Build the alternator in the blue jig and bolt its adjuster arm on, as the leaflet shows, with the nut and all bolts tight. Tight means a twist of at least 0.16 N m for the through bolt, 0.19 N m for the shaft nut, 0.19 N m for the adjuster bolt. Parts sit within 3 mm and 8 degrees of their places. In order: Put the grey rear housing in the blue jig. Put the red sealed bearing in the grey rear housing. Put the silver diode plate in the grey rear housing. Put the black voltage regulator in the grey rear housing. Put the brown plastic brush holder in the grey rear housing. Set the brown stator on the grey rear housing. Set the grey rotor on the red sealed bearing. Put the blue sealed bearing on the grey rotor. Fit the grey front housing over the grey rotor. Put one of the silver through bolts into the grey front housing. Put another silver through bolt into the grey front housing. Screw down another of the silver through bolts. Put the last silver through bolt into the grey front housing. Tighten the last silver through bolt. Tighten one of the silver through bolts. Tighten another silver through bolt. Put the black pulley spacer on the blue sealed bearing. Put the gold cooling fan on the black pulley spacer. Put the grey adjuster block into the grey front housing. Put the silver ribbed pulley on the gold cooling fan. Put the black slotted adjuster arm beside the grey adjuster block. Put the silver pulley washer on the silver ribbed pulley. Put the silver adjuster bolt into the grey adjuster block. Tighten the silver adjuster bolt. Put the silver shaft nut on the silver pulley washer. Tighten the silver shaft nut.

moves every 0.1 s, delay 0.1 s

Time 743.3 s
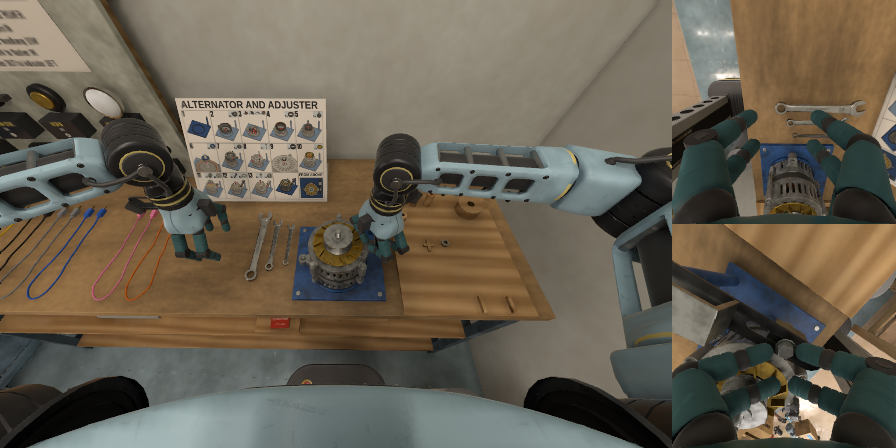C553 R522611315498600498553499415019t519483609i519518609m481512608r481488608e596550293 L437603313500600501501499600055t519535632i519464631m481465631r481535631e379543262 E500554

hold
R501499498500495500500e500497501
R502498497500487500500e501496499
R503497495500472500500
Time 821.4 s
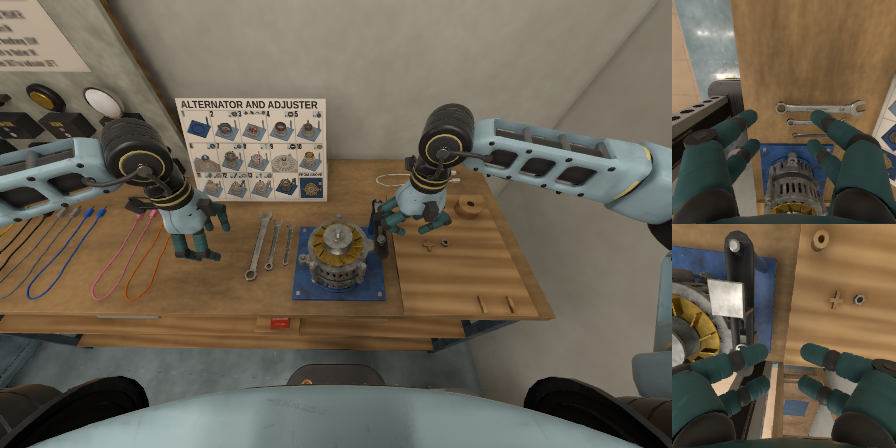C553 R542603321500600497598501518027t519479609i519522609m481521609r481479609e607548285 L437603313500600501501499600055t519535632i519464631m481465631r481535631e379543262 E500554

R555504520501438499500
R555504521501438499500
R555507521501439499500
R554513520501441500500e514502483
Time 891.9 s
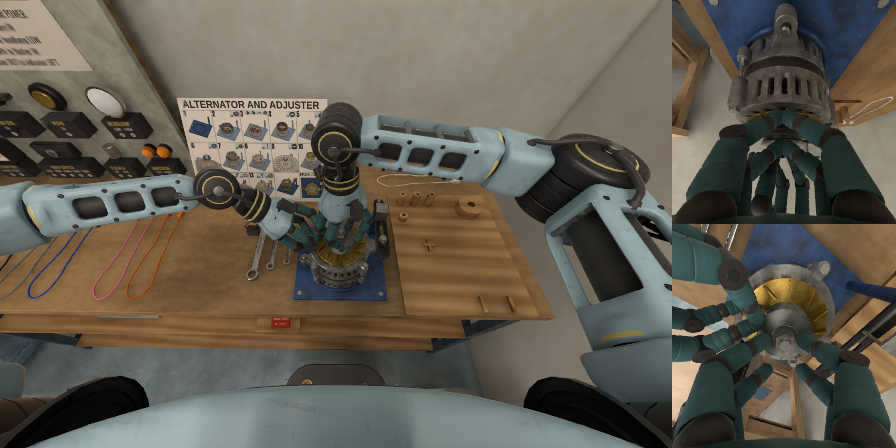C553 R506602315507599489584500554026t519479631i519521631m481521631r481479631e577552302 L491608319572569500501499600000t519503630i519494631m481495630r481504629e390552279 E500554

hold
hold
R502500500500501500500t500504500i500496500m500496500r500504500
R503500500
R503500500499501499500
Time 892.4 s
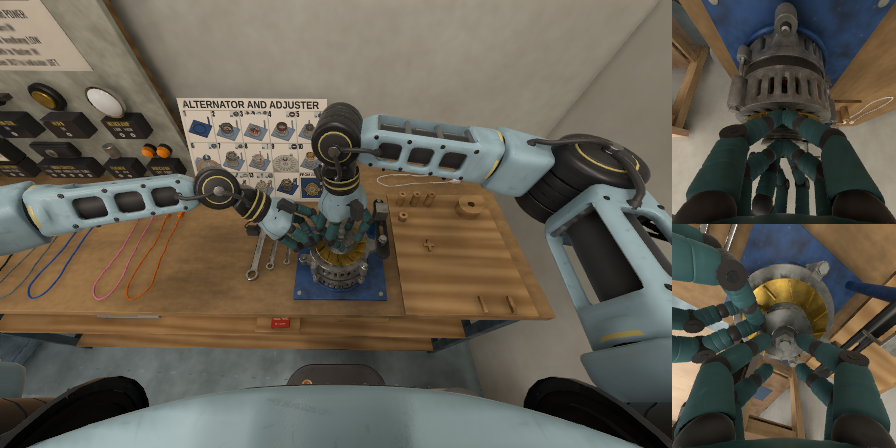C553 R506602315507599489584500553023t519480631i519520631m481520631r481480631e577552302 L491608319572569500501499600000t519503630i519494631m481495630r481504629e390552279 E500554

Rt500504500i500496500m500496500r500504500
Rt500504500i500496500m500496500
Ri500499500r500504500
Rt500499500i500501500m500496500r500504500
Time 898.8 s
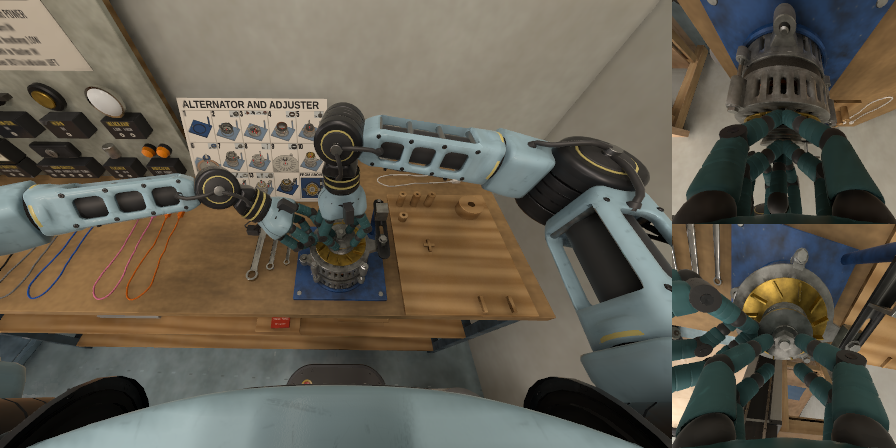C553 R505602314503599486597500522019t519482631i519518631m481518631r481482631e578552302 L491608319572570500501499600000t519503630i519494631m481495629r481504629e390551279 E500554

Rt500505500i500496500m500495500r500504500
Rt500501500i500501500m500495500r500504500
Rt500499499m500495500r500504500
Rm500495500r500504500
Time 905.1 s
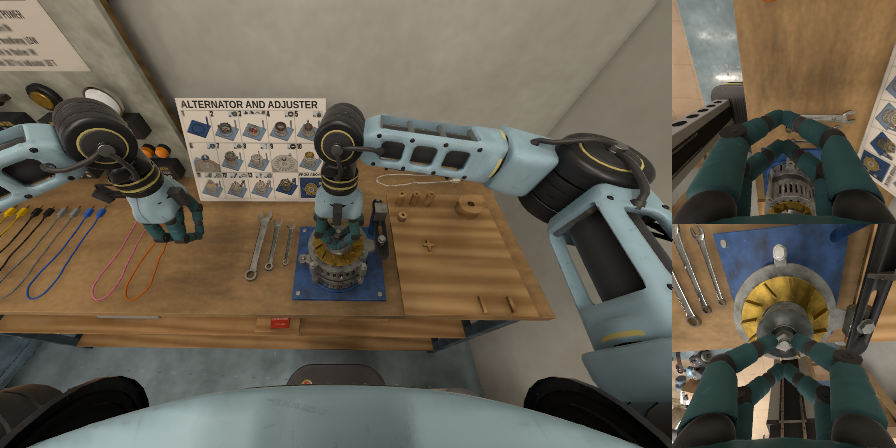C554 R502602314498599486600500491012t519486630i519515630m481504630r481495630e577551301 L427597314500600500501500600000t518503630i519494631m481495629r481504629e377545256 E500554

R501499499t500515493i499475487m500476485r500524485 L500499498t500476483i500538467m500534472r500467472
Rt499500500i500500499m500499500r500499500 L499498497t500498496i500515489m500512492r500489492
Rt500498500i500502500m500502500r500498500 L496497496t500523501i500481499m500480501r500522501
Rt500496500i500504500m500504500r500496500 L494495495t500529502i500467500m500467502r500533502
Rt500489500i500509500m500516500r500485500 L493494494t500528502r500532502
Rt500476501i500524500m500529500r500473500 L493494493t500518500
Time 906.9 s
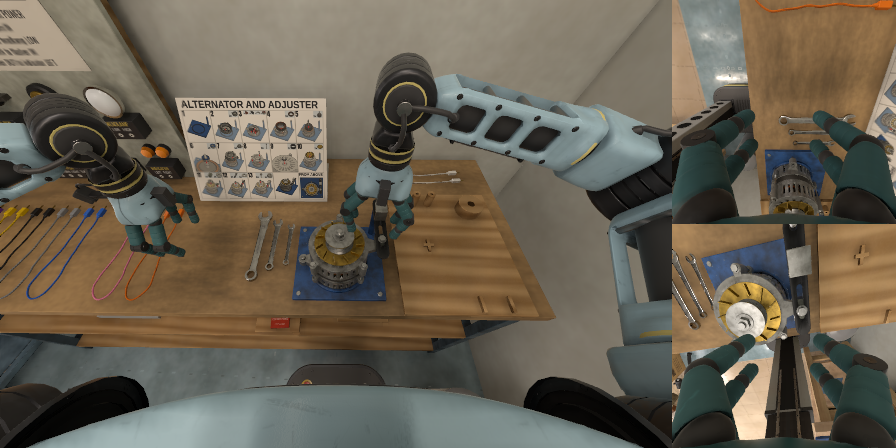C553 R522586312496600491598502479060t519462631i519538631m481538631r481462631e596545293 L424595311500600500501500600060t518538631i519462631m481462631r481538631e376545252 E500554

R588497490504516497500
R588497490503516497500
R585497490503515497500
R578497491503514497500
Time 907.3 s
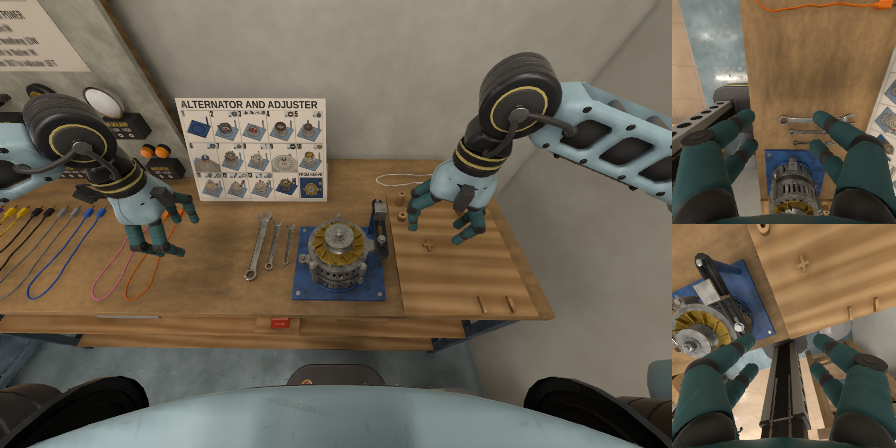C553 R550585310497600497593502462060t519462631i519538631m481538631r481462631e616546274 L424594312500600500501500600060t518538631i519462631m481462631r481538631e375546252 E500554

R562498493502511497500
R544499495501508497500
R525500497
R512500498
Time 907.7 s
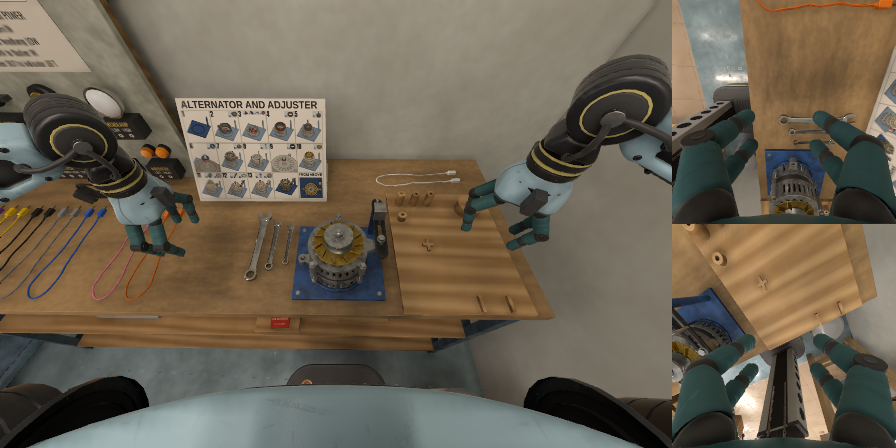C553 R572584308498600500587501450060t519462631i519538631m481538631r481462631e625547255 L423594312500600500501500600060t518538631i519462631m481462631r481538631e375546253 E500554

R504500498500501499500
hold
hold
hold
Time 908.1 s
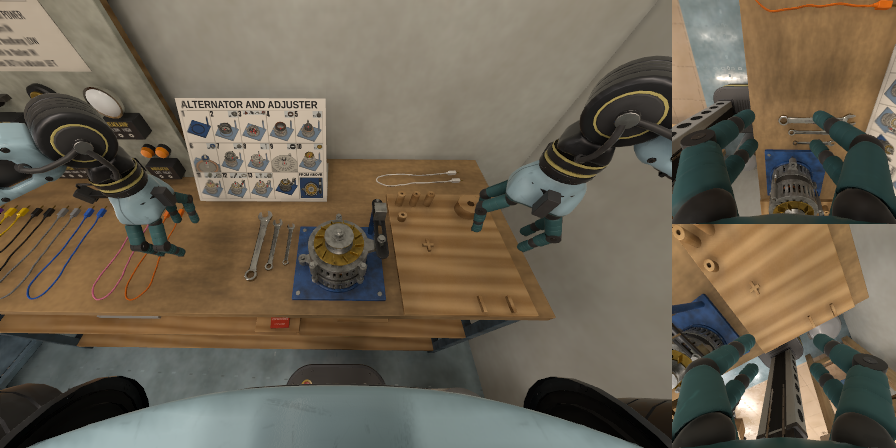C553 R575584307500600500586500449060t519462631i519538631m481538631r481462631e626547253 L424595312500600500501500600060t518538631i519462631m481462631r481538631e375545252 E500554

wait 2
R498499499
hold
R498499498
hold
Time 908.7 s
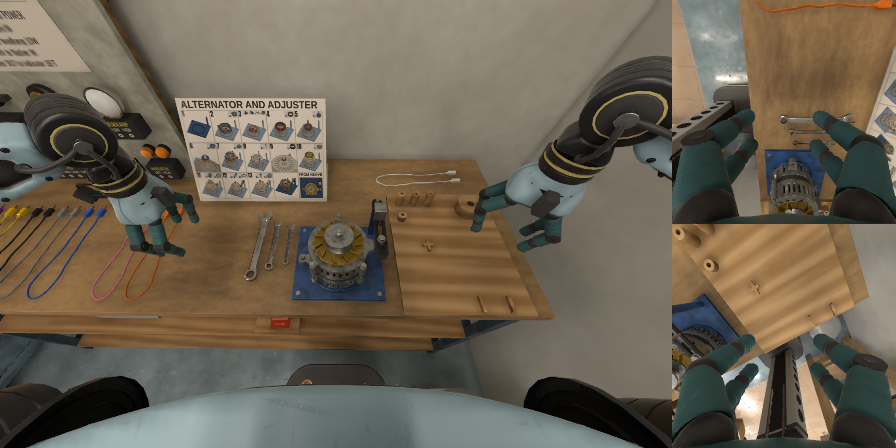C553 R575584307500600500586500448060t519462631i519538631m481538631r481462631e626547253 L424594312500600500501500600060t518538631i519462631m481462631r481538631e375545253 E500554

R499500499
hold
hold
hold
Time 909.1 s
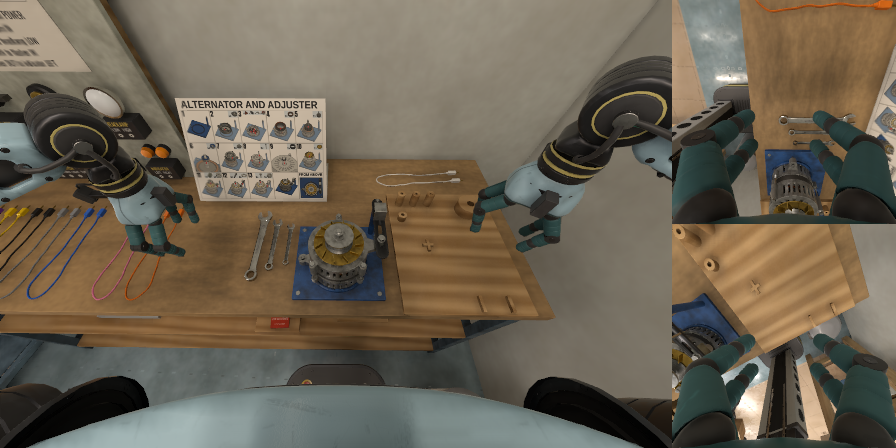C553 R574584307500600500586500448060t519462631i519538631m481538631r481462631e626547254 L424594312500600500501500600060t518538631i519462631m481462631r481538631e375545253 E500554

hold
hold
hold
hold
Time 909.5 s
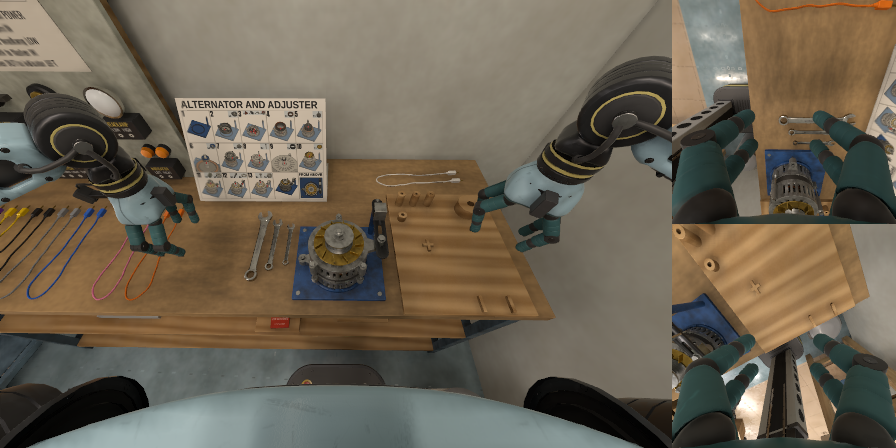C553 R574584307500600500586500448060t519462631i519538631m481538631r481462631e626547254 L424594312500600500501500600060t518538631i519462631m481462631r481538631e375545253 E500554

done
